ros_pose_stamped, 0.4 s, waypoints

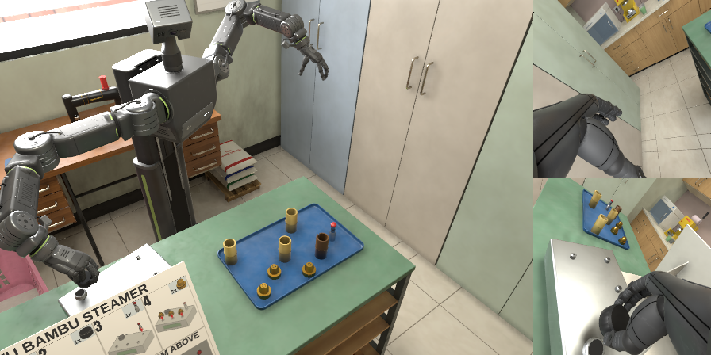R 223 -660 141, 1 1 -100, 93 37 1, 32, tips 12 14 104, 19 58 105, 4 59 105, -9 36 47, -19 35 42. L 412 389 296, 0 0 -100, -100 0 0, 81, tips 13 10 103, 18 -89 104, 3 -90 105, -11 -90 102, -24 -88 86. Base. Camera 915 -991 929, -36 70 -62, 89 45 -2
right_pose: {position: {x: 0.2231, y: -0.6596, z: 0.1409}, orientation: {x: 0.559, y: 0.829, z: 0.007, w: 0.000}}
right_gripper: {position: 0.0317}
right_thumb: {thumb_x: 0.0118, thumb_y: 0.0140, thumb_z: 0.1044}
right_index: {index_x: 0.0191, index_y: 0.0579, index_z: 0.1052}
right_middle: {middle_x: 0.0044, middle_y: 0.0586, middle_z: 0.1050}
right_ring: {ring_x: -0.0087, ring_y: 0.0359, ring_z: 0.0468}
right_little: {little_x: -0.0185, little_y: 0.0351, little_z: 0.0424}
left_pose: {position: {x: 0.4123, y: 0.3893, z: 0.2958}, orientation: {x: 0.707, y: -0.707, z: 0.000, w: 0.001}}
left_gripper: {position: 0.0806}
left_thumb: {thumb_x: 0.0126, thumb_y: 0.0104, thumb_z: 0.1033}
left_index: {index_x: 0.0177, index_y: -0.0891, index_z: 0.1042}
left_middle: {middle_x: 0.0033, middle_y: -0.0896, middle_z: 0.1052}
left_ring: {ring_x: -0.0106, ring_y: -0.0901, ring_z: 0.1021}
left_little: {little_x: -0.0236, little_y: -0.0879, little_z: 0.0857}
base: {forward: 0.0000, left: 0.0000, turn_left: 0.000}

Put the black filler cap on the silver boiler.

right_pose: {position: {x: 0.2079, y: -0.6784, z: 0.1369}, orientation: {x: 0.569, y: 0.822, z: 0.002, w: 0.000}}
right_gripper: {position: 0.0174}
right_thumb: {thumb_x: 0.0133, thumb_y: 0.0430, thumb_z: 0.0954}
right_index: {index_x: 0.0181, index_y: 0.0434, index_z: 0.1007}
right_middle: {middle_x: 0.0044, middle_y: 0.0441, middle_z: 0.0990}
right_ring: {ring_x: -0.0088, ring_y: 0.0362, ring_z: 0.0468}
right_little: {little_x: -0.0181, little_y: 0.0351, little_z: 0.0428}
left_pose: {position: {x: 0.4132, y: 0.3898, z: 0.2954}, orientation: {x: 0.707, y: -0.707, z: 0.000, w: 0.001}}
base: {forward: 0.0000, left: -0.0002, turn_left: 0.000}
